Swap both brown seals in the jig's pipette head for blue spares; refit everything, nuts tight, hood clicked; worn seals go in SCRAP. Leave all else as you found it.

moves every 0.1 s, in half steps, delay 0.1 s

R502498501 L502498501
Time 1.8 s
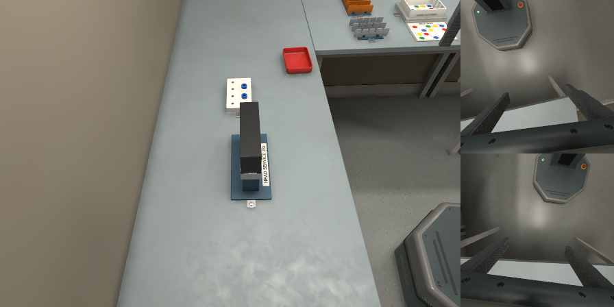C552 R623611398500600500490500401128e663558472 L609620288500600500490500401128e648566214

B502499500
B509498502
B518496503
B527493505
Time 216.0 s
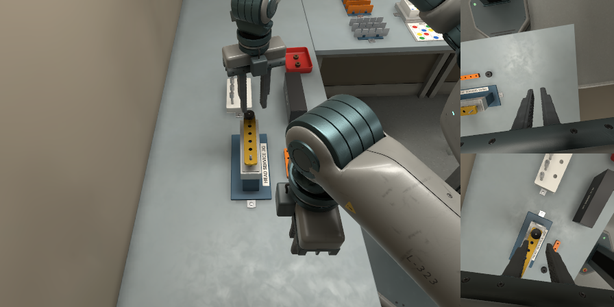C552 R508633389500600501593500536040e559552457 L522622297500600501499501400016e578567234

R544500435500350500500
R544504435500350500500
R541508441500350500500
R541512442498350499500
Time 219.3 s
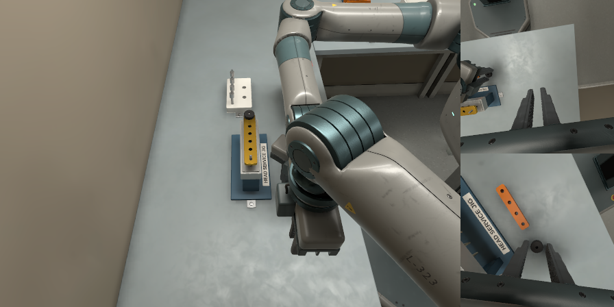C552 R532677353500600501577500436040e540603437 L522622297500600501499501400016e578567234

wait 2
R502498501
hold
R502498501499500502460
hold
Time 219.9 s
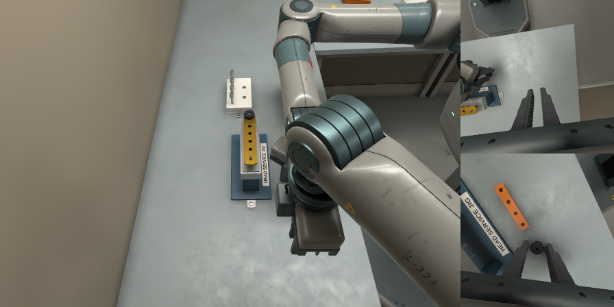C552 R532678353500600501577500436040e540604437 L522622297500600501499501400016e578567234

hold
hold
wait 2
R502462501
R502424501
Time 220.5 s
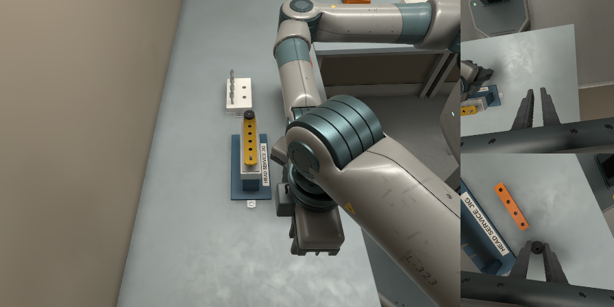C552 R532678353500600500577500436026e540604437 L522622297500600501499501400016e578567234

R502382501
R499362502
R490354506
R475356509
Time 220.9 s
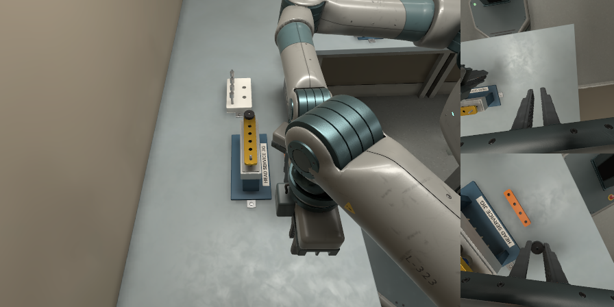C552 R532663353499600500577501436026e540595437 L522622297500600501499501400016e578567234

R447370514
R420390522
R391424529
R379458534e502486488
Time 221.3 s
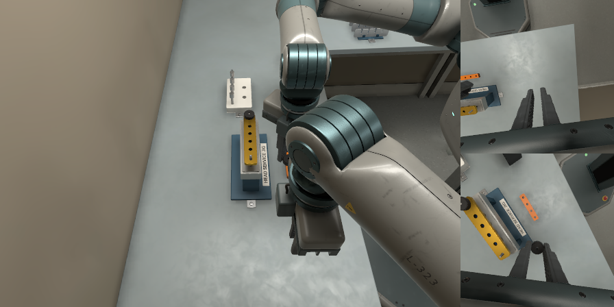C552 R525641354500600500577500436026e542584437 L522622297500600501499501400016e578567234

R395504529
R424538522
R458542514
hold
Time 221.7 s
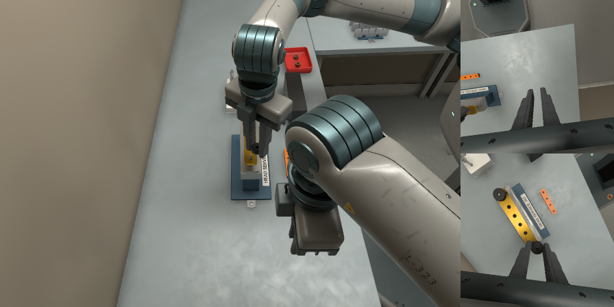C552 R507638359501600500577500436026e542583435 L522622297500600500499500400016e578567234

hold
hold
hold
hold
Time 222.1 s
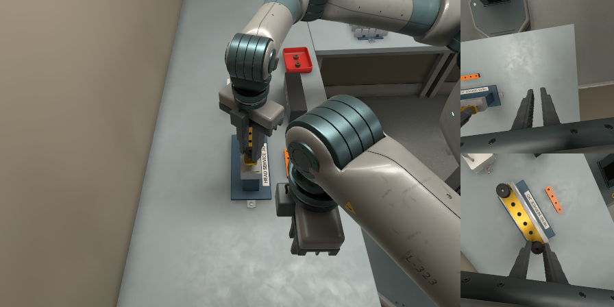C552 R505642360500600500577500436026e542585436 L522622297500600501499501400016e578567234

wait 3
R503498504
hold
hold
R502500501
R502502501
R502504501
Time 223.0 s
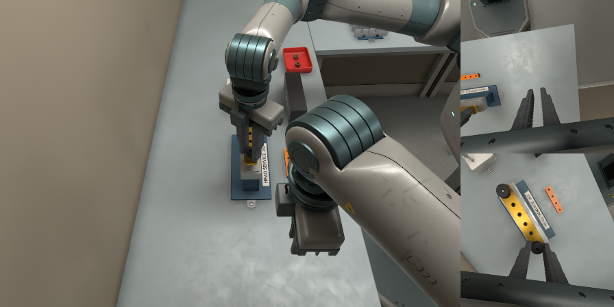C552 R505642360500600500577500436026e542585436 L522622297500600501499501400016e578567234

R503508504
R503516504
R503520504
R502516501
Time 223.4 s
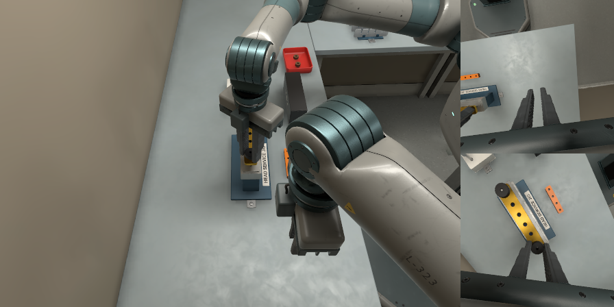C552 R505644360500600500577501436026e542586436 L522622297500600501499501400016e578567234

R502508501
hold
hold
R502502501498548499500e504476497
R502502501498596499500
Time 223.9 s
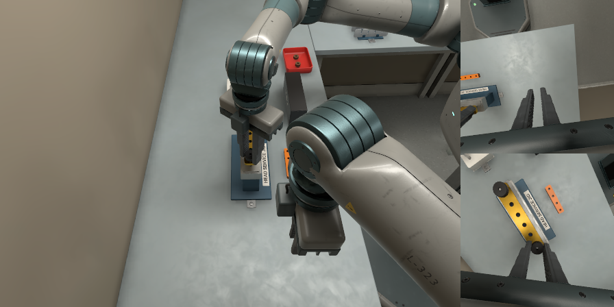C552 R505645360500600500577500436026e541587436 L522622297500600501499501400016e578567234

R502502501500634500500e508464498
R502502501500646500500
R502502501498650499500
R502502501498650499500
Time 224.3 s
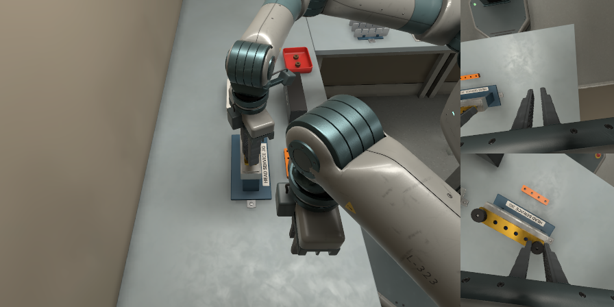C552 R505645360500600500526500403026e542582436 L522622297500600501499501400016e578567234

R502502501498648499500
R502502501500644500500
R502502501500642500500
R502502501498646499500
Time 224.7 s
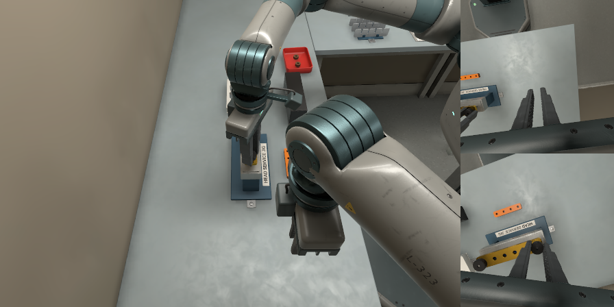C552 R505645360500600500446500416026e543579436 L522622297500600501499501400016e578567234

R502502501497648501500
R500502500500650500500
R500502500500652500500
R500502500500652500500
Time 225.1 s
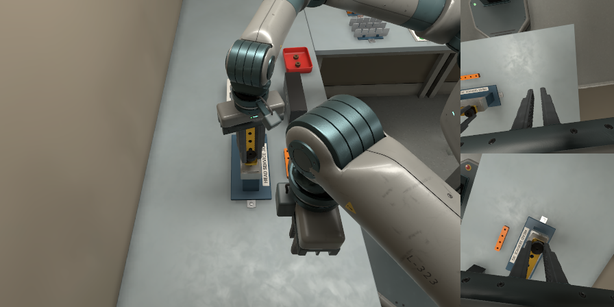C552 R505645360500600500401500483026e544576436 L522622297500600501499501400016e578567234

R500502500499652502500
R500502500499652502500e508472489
R500502500500652500500
R500502500500654500500
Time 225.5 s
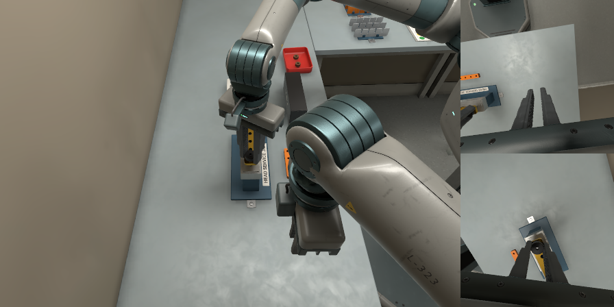C552 R505645360500600500430500571026e546570435 L522622297500600501499501400016e578567234

R500502500500656500500
R500502500500658500500e513464480
R499502502500658500500
R499502502500658500500
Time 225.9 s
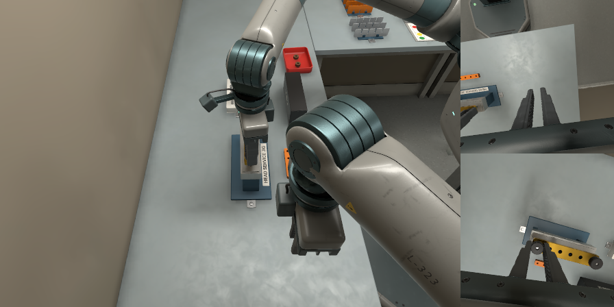C552 R505645360500600500499500600026e547566433 L522622297500600501499501400016e578567234

R499500502500660500500
R499498502500660500500
R499496502500660500500
R499496502502658501500e523458462
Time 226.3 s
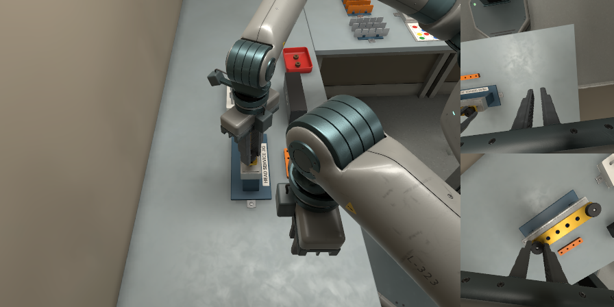C552 R505645360500600500577500563026e550559430 L522622297500600501499501400016e578567234

R501494503502650501500
R501494503502610501500
hold
R501494503500524500500
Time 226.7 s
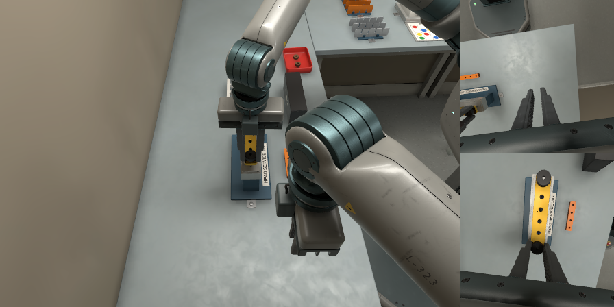C552 R505645360500600500599500486026e554552425 L522622297500600501499501400016e578567234

hold
hold
hold
R501494503500450500510
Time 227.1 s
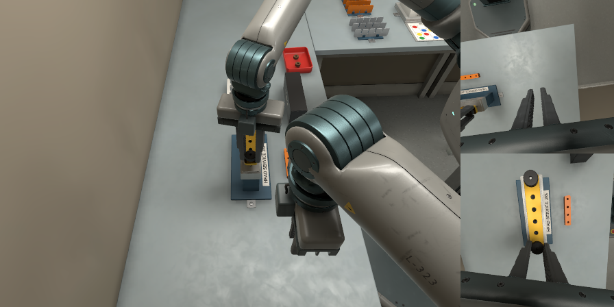C552 R505645360500600500597500476026e555551424 L522622297500600501499501400016e578567234

R501494503500400500500
R502496501500362500500
R502500501500348500500
R502500501500344500500
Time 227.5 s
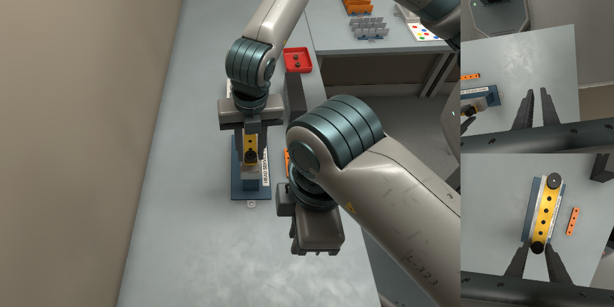C552 R505645360500600500598500518036e553555427 L522622297500600501499501400016e578567234

R502500501499342502500
R502498501499342502500
R503498504499342502500e482540515
R504498502500344500500
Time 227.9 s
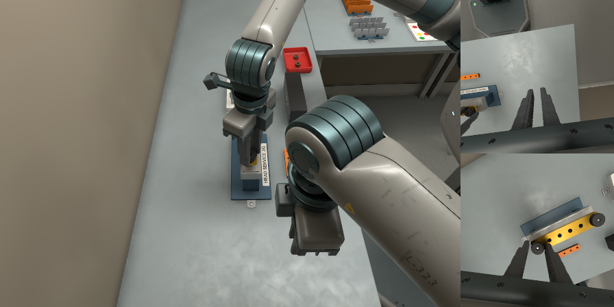C552 R504645360500600500538500593036e548564432 L522622297500600501499501400016e578567234

R504500502500344500500
R502500501500346500500
R501500503499346502500
R501498503499348502500
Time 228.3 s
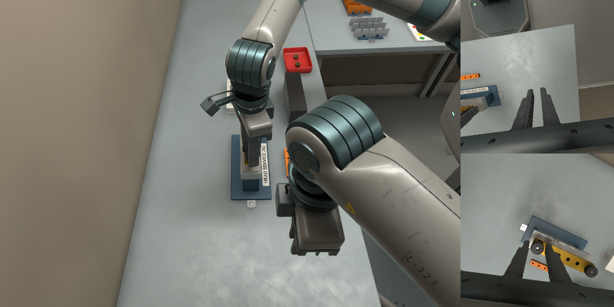C552 R505645360500600500462500592036e547568434 L522622297500600501499501400016e578567234

R504498502500350500500e489532503
R502498501500350500500
R502500501500350500500
R502500501500350500500
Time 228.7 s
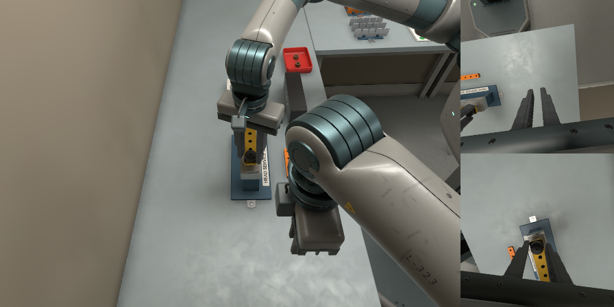C552 R505645360500600500405500531036e545573435 L522622297500600501499501400016e578567234

R503498504500350500500
R503498504499350502500e493524501
R503498504499350502500
R504500502500350500500
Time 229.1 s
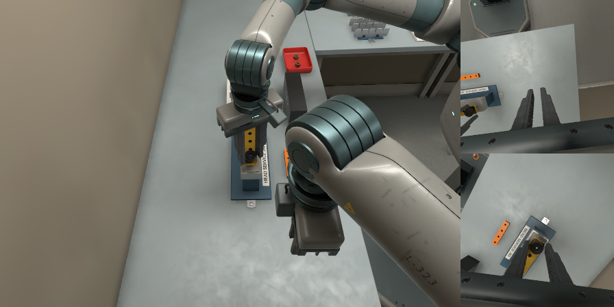C552 R504645360500600499420500440036e543579437 L522622297500600501499501400016e578567234

R502500501500350500500
R502498501500350500500
R502498501500350500500
R504498502501350503500
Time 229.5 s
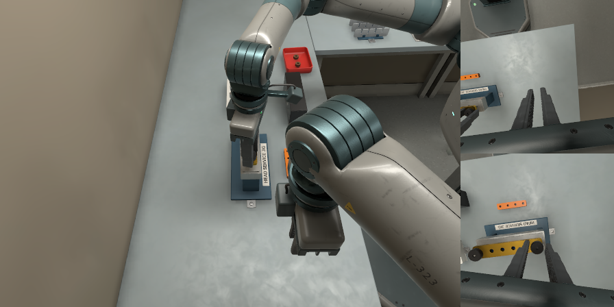C552 R505645360501600499482500402036e542582436 L522622297500600501499501400016e578567234

R504500502501350503500e496516495
R504500502500364500500
R501498503500406500500
hold
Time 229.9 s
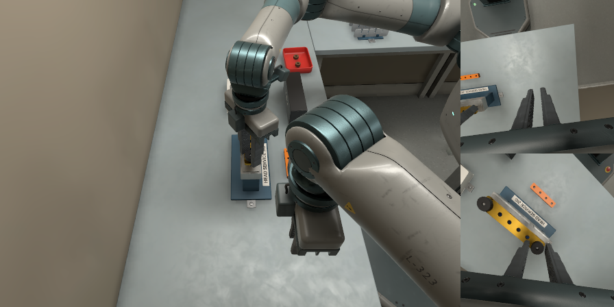C552 R505645360500600500561500421036e542585436 L522622297500600501499501400016e578567234

hold
hold
hold
R504498502500548500464
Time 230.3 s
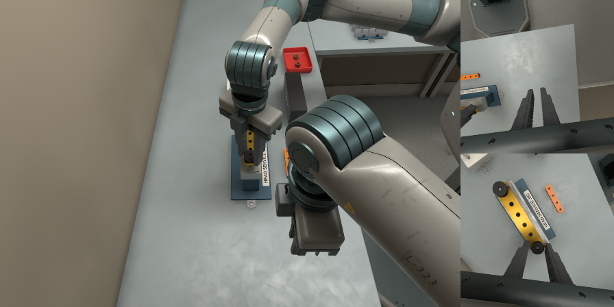C552 R504645360500600500577500436036e542586436 L522622297500600501499501400016e578567234

R504498502500594500500
R501498503500632500500
R502498501500644500500
R502498501500650500500e505480496
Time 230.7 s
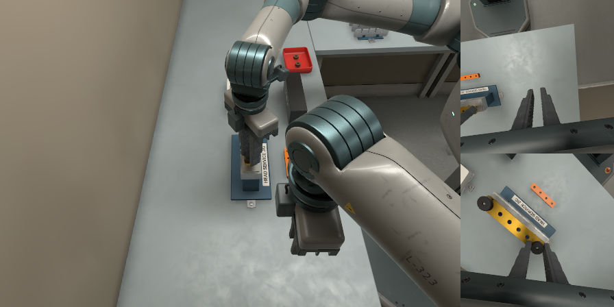C552 R505645360500600500545500411027e542585436 L522622297500600501499501400016e578567234

R502498501500650500500
R502498501500650500500
R502498501500650500500
R502498501500650500500
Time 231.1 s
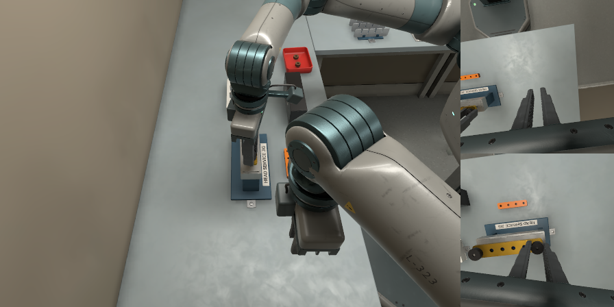C552 R505645360500600500463500407027e543581436 L522622297500600500499500400016e578567234

R502498501498650499500e505480496
R502498501498650499500
R502498501498650499500
R500498500500650500500
